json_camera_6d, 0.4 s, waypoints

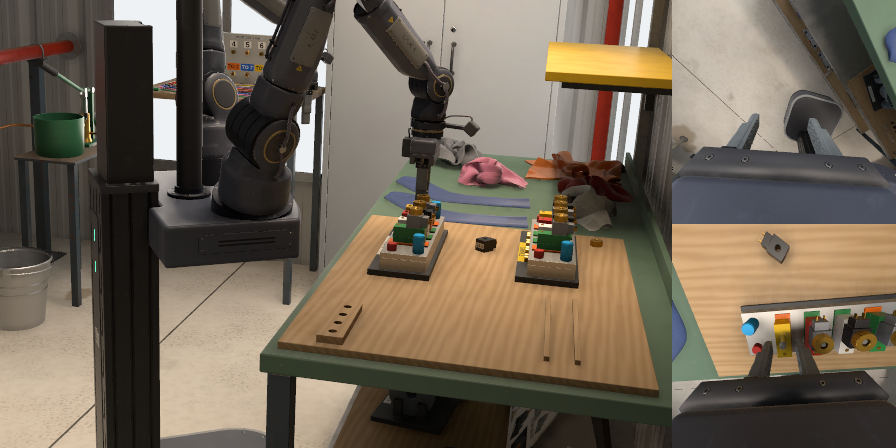R 170 -56 1897, -6 96 27, -21 26 -94, 32. L -97 -270 2405, -5 96 27, 54 25 -80, 70. Base. Camera 562, 4 -96 -27
{"right": {"position": [0.170, -0.056, 1.897], "rotation": [0.976, 0.110, -0.186, -0.209, 0.256, -0.944], "gripper": 0.032}, "left": {"position": [-0.097, -0.270, 2.405], "rotation": [0.842, -0.109, 0.528, 0.537, 0.253, -0.805], "gripper": 0.070}, "base": [0.000, 0.000, 0.000]}

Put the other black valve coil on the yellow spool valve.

{"right": {"position": [0.198, -0.105, 1.878], "rotation": [0.998, 0.061, -0.011, -0.027, 0.270, -0.963], "gripper": 0.038}, "left": {"position": [-0.097, -0.270, 2.405], "rotation": [0.842, -0.110, 0.528, 0.537, 0.254, -0.805], "gripper": 0.070}, "base": [0.000, 0.000, 0.000]}
